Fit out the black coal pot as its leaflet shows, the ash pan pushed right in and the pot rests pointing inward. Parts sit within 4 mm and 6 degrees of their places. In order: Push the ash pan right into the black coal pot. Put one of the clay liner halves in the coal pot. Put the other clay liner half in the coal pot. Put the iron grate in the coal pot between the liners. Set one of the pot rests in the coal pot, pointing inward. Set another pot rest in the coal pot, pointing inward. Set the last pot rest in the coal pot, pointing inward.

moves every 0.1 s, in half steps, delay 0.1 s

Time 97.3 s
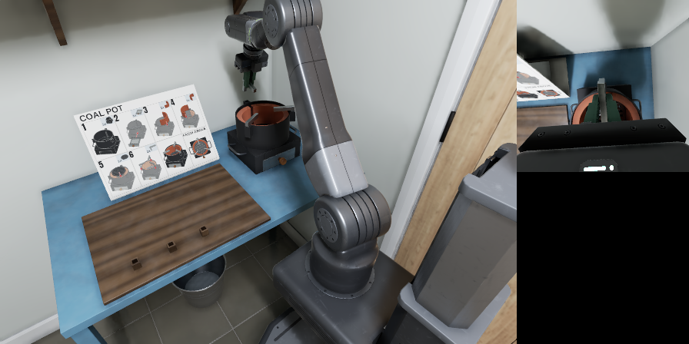C539 R488617521480594529583501555011e520537417

R498510499517500512500
R501514498
R501508498
hold
hold
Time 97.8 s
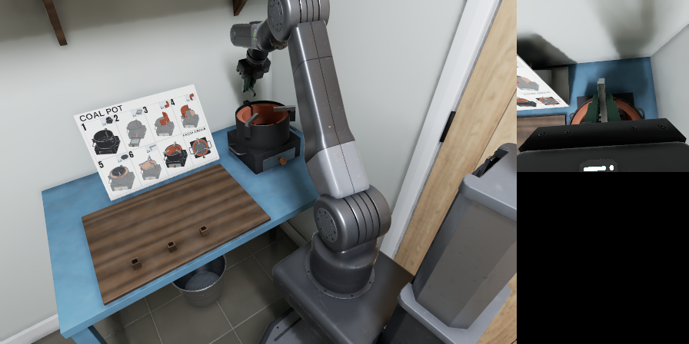C539 R488619522475590536583501555011e521535415

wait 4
R499500497
R499502497
R499504496
R501506496
R501508498
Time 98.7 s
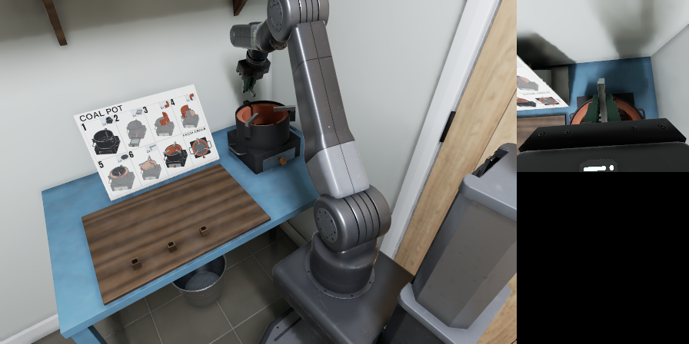C539 R488621521475590535583501555011e521535415

R501510498
R501508498
R501508498
R501508496
R499510496
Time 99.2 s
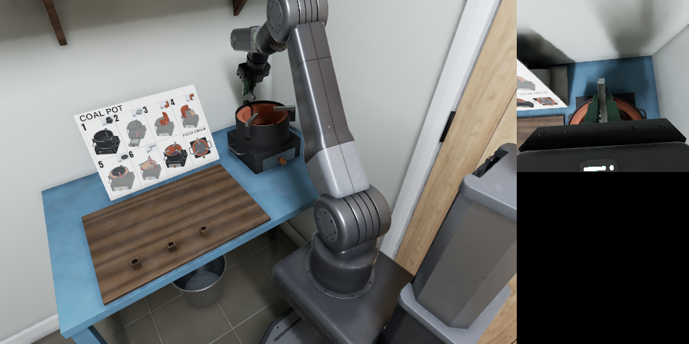C539 R488624522475590536583501555011e520536416

R499510497
R501510498
R501508498
R501508498
R501508498
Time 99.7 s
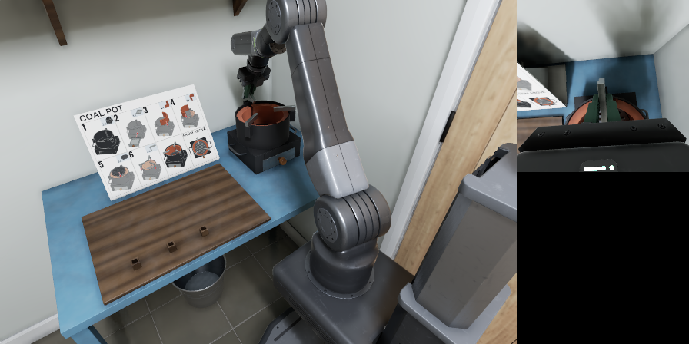C539 R488627522475590536583501555011e520537417

R501508498
R501508498
R499510496
R499510496
R501506498
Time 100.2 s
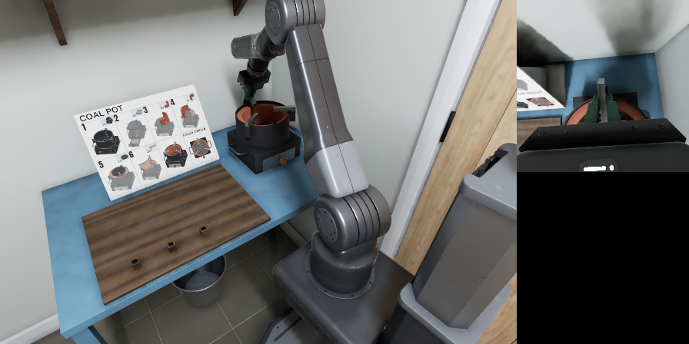C539 R488630521475590535583501555011e520537418

hold
hold
hold
R499498496500500500516
hold
hold
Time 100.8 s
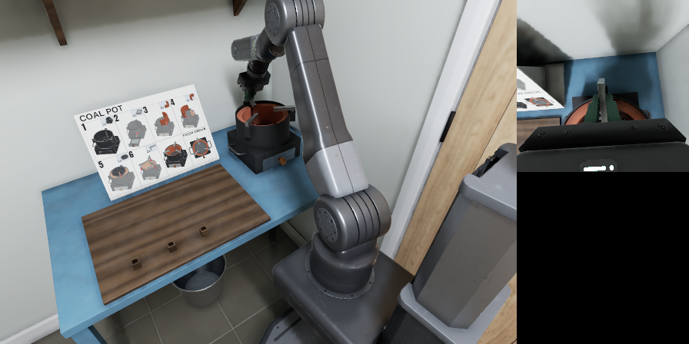C539 R488631521476590535583501555011e519538419

R501496498
hold
hold
hold
hold
R501480498
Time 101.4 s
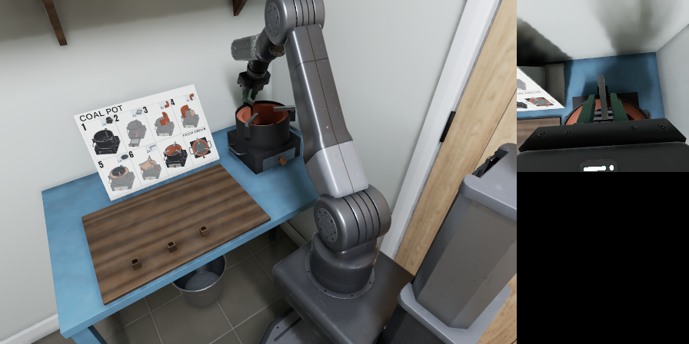C539 R488631521475590535583501555027e520538418

R501456498
R504432495
R509420486499500497515
R525426462494500494500
R539440437486500491533
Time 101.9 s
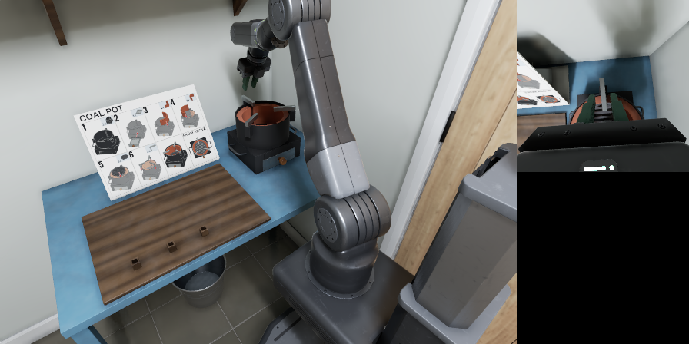C539 R490615518477591534583500555027e522532412

R553458418481500488500
R562474408479500485530
R566482403478500485500
R565482401478500485517
R564482403478500485500
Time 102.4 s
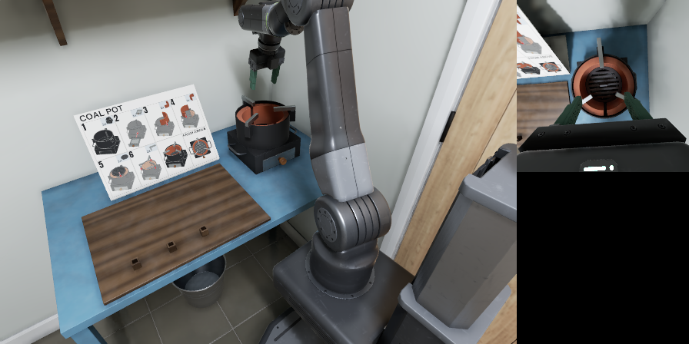C539 R506607494489598516583500555096e530523398

R561482406478500485511
R552484420481500488500
R543486436485500489503
R531490455490500493500
R518494470493500496500
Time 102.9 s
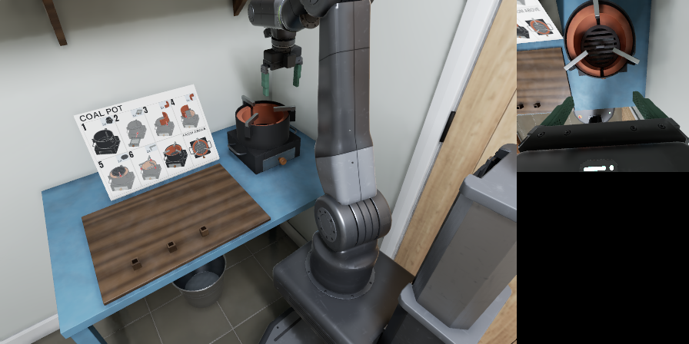C539 R518603476499600502583500555110e535518387

R509498486
hold
hold
hold
hold
R490504512500500500495
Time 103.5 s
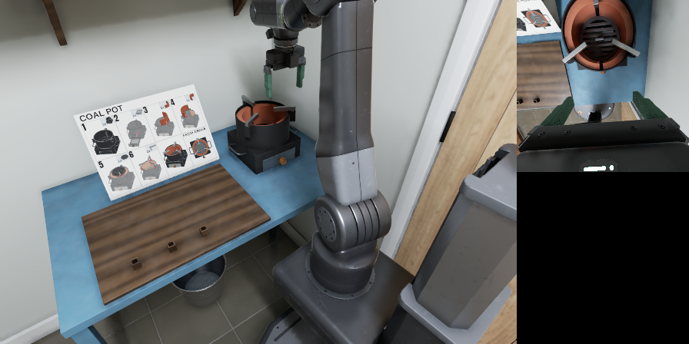C539 R519603474500600500583500555110e535518387

R479510527500500500483
R465518550500498500500
R456522566500498500469
R448526574
R444526577499498502487
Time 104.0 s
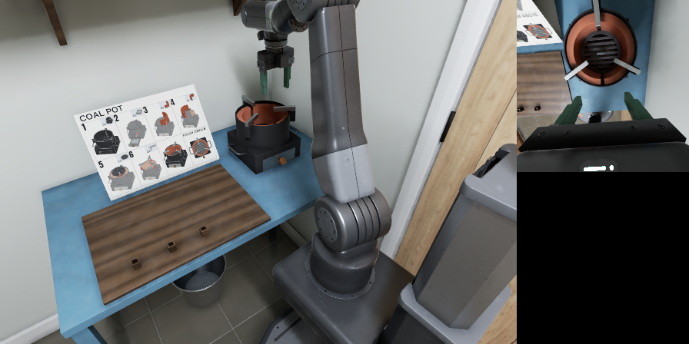C539 R510608488500600500583500556079e528525401

R446526579
R448526580502498501487
R446526578
R444526577501500503487
R447528576
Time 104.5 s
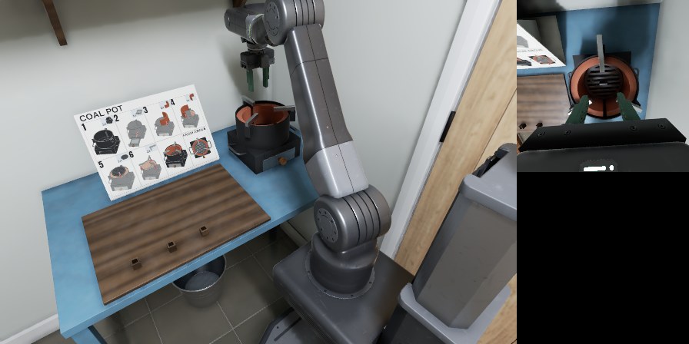C539 R495615510499600499582501557039e517541422

R453530571501498503496
R465538552
R478542531
R490534512
R497522501
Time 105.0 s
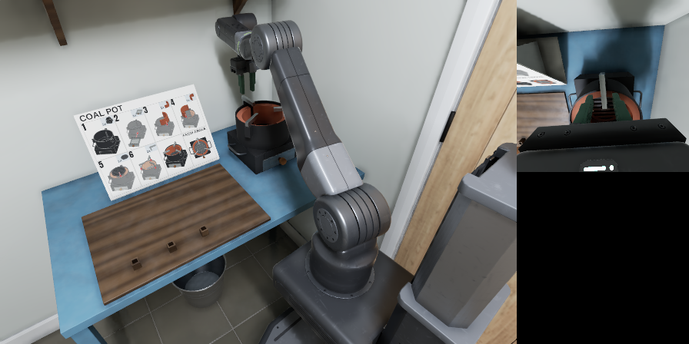C539 R487625523498600499582502558035e511556434

R501510498
hold
hold
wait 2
R501516498
R501532498
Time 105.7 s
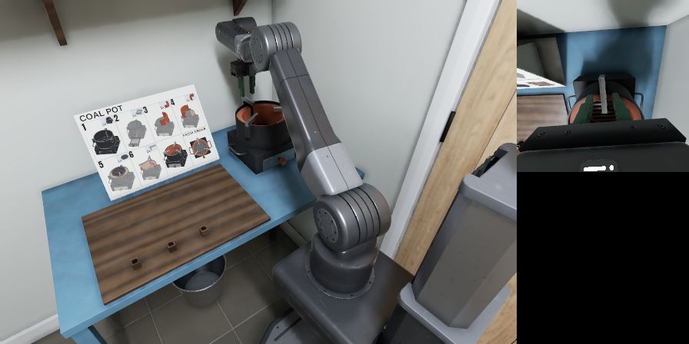C539 R487627523498600500582502558035e511557434

R501534498
R501524496
R501512496
hold
hold
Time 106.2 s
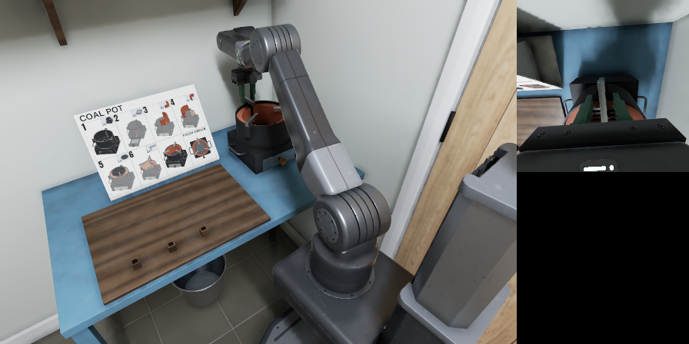C539 R487634523498600500582502558035e510558435

R499498497500500500465
hold
hold
R501498498
hold
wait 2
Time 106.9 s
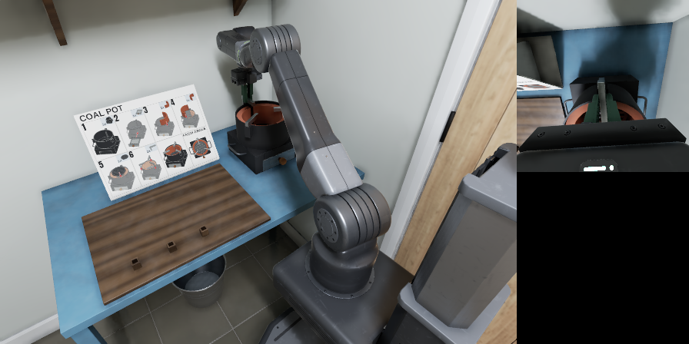C539 R487634523498600499582502558011e510558435

hold
R501482498
R501464498
R501448496
R501446496
R505456489501502498500
R512474483501504496500
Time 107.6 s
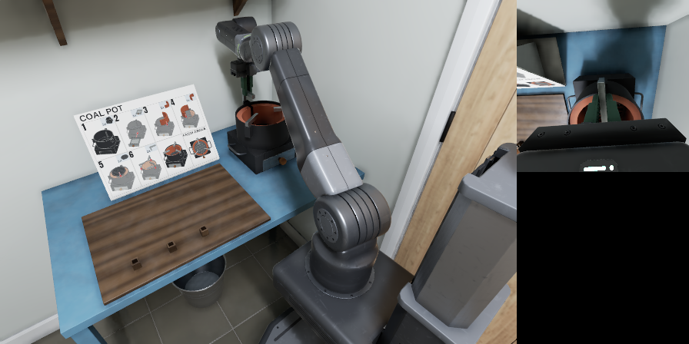C539 R487624523498600500582502558011e511555433

R512490481501504496500
R509498484
R504502489498502499500
hold
hold
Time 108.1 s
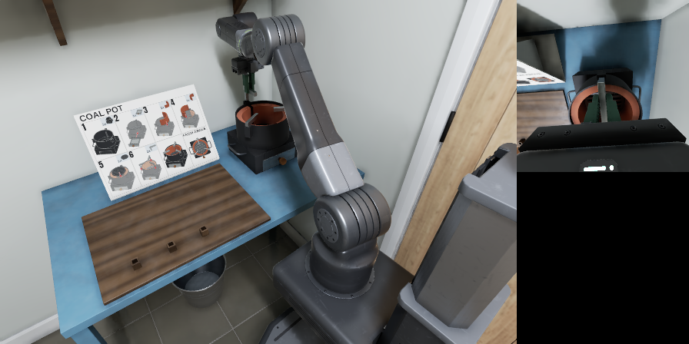C539 R489622519500600499583500555011e512552431

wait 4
R501498498
R501500498
R501502498
R499506497
R499508497
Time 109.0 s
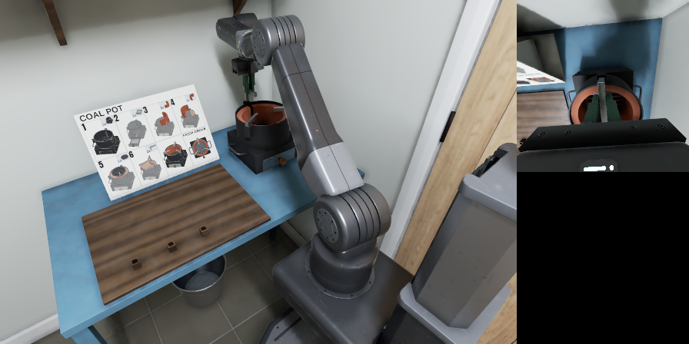C539 R489623520500600499583500555011e512552431

R501510498
R501510498
R501510498
R501508496
R501508496
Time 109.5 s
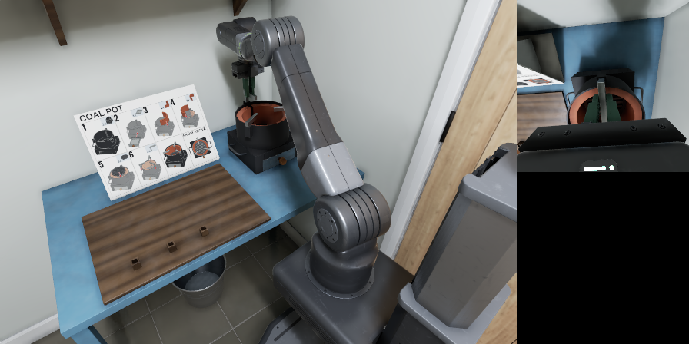C539 R489627520500600499583500555011e512553431

R501508498
R499510497
R499510497
R501508498
R501508498
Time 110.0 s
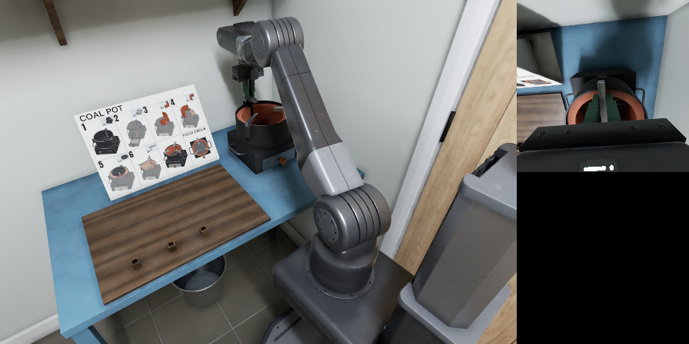C539 R489630520500600499583500555011e511554432

R501508496
R499510496
R501508498
R501508498
R501506498
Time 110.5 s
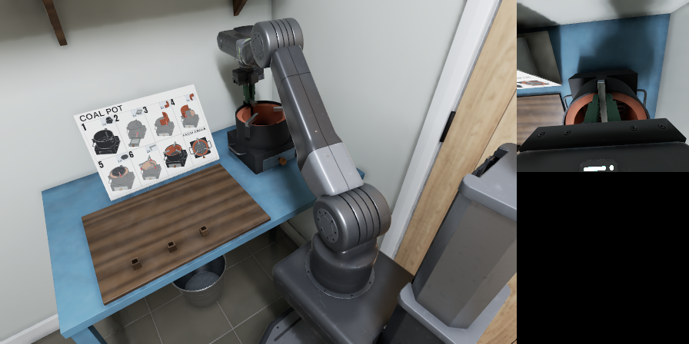C539 R489633520500600499583500555011e511554432

hold
hold
R499502497500500500516
hold
hold
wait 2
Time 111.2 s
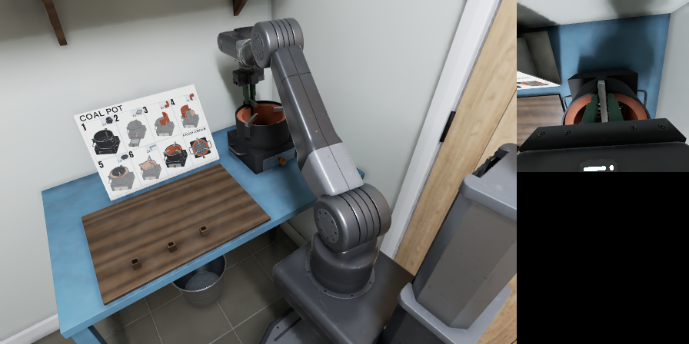C539 R489634520500600499583500555027e511554432

hold
hold
hold
R501478498
R501454496
R504430493
